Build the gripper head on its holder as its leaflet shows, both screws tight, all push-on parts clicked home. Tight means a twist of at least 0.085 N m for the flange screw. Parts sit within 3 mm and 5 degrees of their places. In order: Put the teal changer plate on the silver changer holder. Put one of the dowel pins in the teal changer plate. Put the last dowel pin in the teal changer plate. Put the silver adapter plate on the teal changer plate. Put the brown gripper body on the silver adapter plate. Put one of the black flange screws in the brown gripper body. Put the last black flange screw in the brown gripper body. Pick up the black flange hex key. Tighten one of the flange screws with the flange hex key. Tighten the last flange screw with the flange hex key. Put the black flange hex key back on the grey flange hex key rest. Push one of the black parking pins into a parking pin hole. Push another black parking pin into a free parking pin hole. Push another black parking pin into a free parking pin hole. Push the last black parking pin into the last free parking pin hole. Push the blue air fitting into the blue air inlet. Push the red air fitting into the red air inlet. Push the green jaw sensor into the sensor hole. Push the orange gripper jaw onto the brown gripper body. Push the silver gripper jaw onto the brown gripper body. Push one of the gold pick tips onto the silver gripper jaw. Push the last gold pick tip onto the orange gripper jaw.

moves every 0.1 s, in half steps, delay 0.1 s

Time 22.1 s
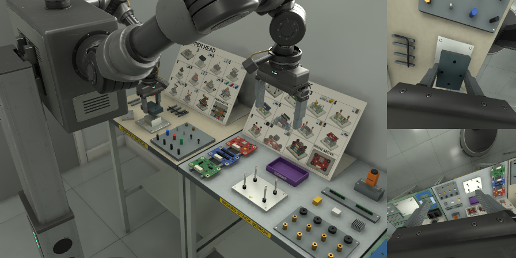C533 R544618445500600500443500582110e504535399 L450710614500600500426500433058e415602647

L498506500
hold
L500498500
hold
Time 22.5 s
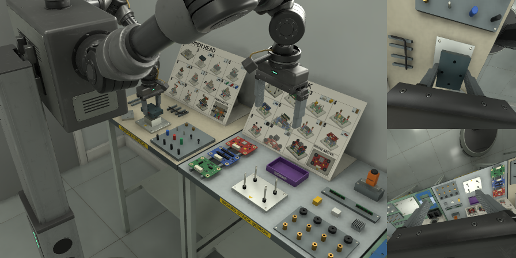C533 R544618445500600500443500582110e504535399 L450713614501600499425500434058e416603646

hold
hold
hold
L500500500
L500502500502502500500
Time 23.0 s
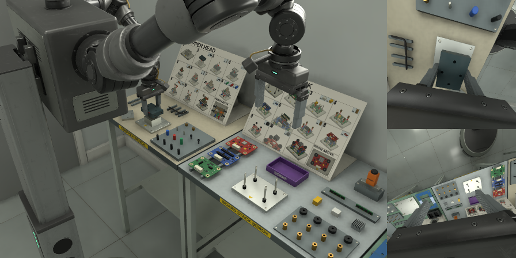C533 R544618445500600500443500582110e504535399 L451713614501600499425500434058e416603646

L498504500
L498506500
L498508500e497518497
L500508500e490524500
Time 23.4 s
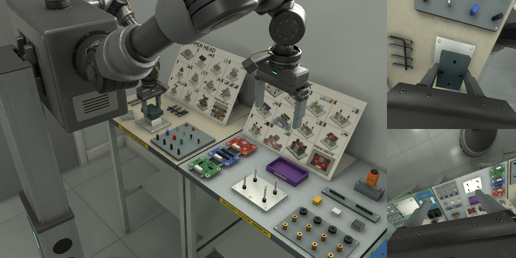C533 R544618445500600500443500582110e504535399 L450714614500600500424500435058e416604646

L500508500
L500508500
L500508500
L500508498
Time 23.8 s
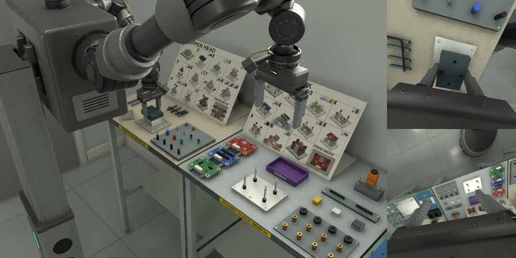C533 R544618445500600500443500582110e504535399 L450716614500600500424500435058e415608646

L500508498
L500508500
L500508500
L500498500
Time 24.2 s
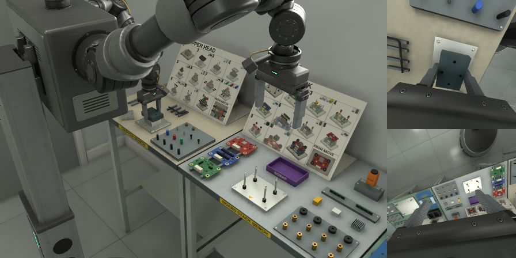C533 R544618445500600500443500582110e504535399 L450718614500600500424500435058e415609645

hold
L500498500
hold
hold
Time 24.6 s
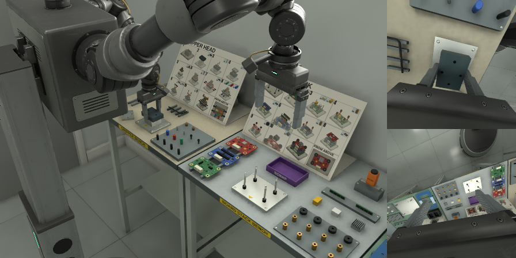C533 R544618445500600500443500582110e504535399 L450718614500600500424500435058e415609646

hold
L500500500500500502515
L500498500500500502511
hold
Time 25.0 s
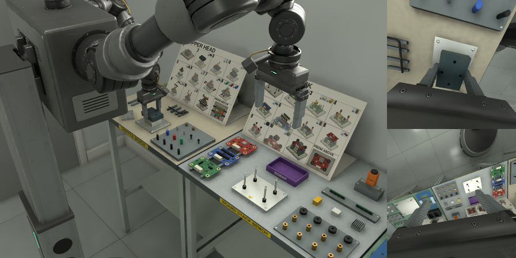C533 R544618445500600500443500582110e504535399 L450718614500600500424500435058e415609645

hold
hold
hold
L498488500
L500474500
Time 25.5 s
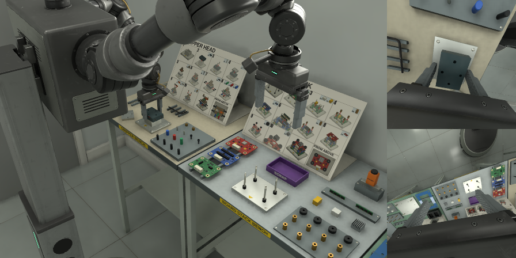C533 R544618445500600500443500582110e504535399 L450718614499600500424500435069e415609645

L505462497500500500503
L513458491500500500485
L535470475
L556486462500500500466
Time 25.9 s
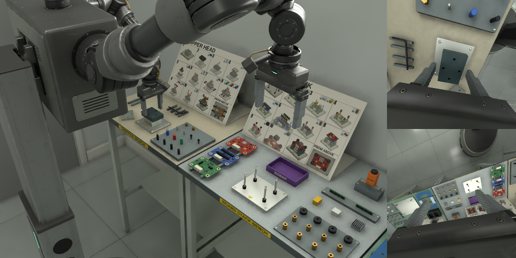C533 R544618445500600500443500582110e504535399 L451712614500600500424500435072e415605646

L576496448
L584498442500500500477
L580498443
L565502454500500498495
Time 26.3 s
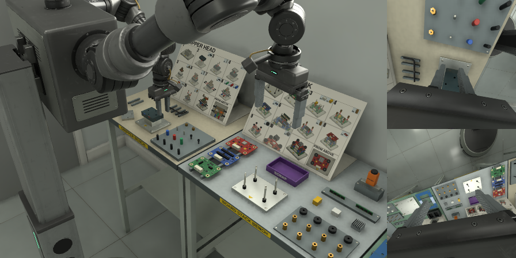C533 R544618445500600500443500582110e504535399 L466709604500600500424500435026e429605638

L547512466
L532524477
L517528490500500500500
L507524498
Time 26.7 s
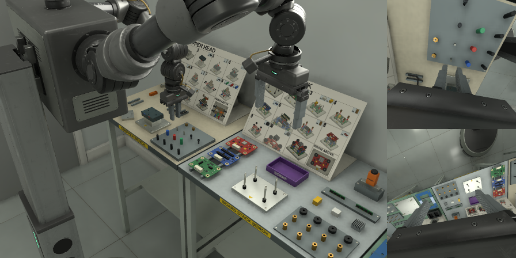C533 R544618445500600500443500582110e504535399 L477712596500600500424500435021e439608630

L502514500
hold
hold
L498500500
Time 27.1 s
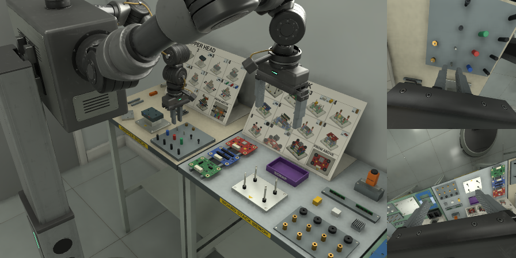C533 R544618445500600500443500582110e504535399 L478715596500600500424500435021e439610628

hold
hold
hold
L500510500
L500522500500498500500
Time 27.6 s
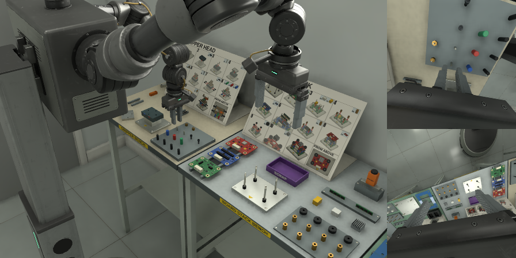C533 R544618445500600500443500582110e504535399 L478715596500600500424500435021e439611628

L500534500
L502538500
L500532500
L500518498
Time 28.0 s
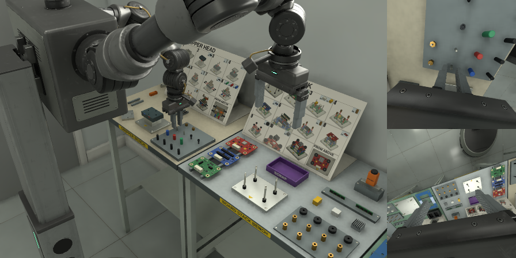C533 R544618445500600500443500582110e504535399 L478721596500600500425500434021e440615627

hold
L498502500
hold
L500500502500500500479
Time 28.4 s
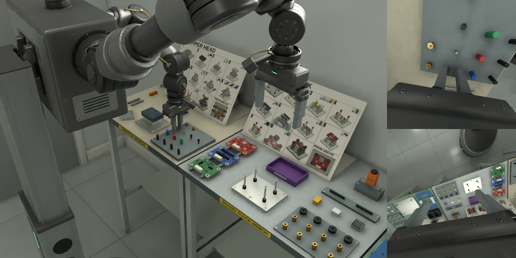C533 R544618445500600500443500582110e504535399 L478724596500600500425500434021e440617626

hold
L500500500
hold
hold
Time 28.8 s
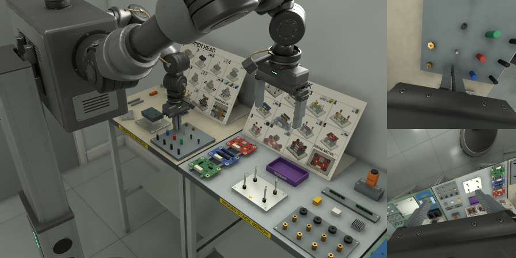C533 R544618445500600500443500582110e504535399 L478724596500600500425500434005e440617626

hold
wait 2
L500494500
L500486500
L500476500e505478503
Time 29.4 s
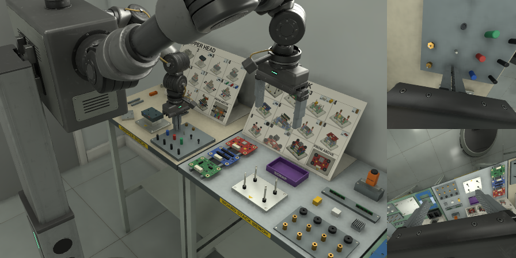C533 R544618445500600500443500582110e504535399 L478723596500600500425500434005e440616626

L498468500
L497454503
L492442506
L481434518
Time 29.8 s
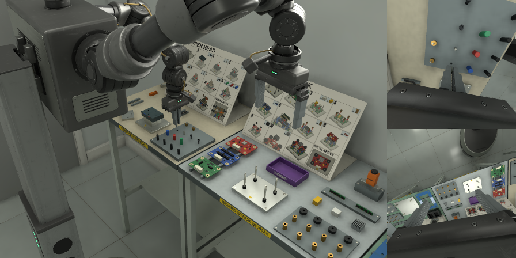C533 R544618445500600500443500582110e504535399 L477715596500600500425500434005e440611628

L468434529
L454450544
L444472552
L438490561
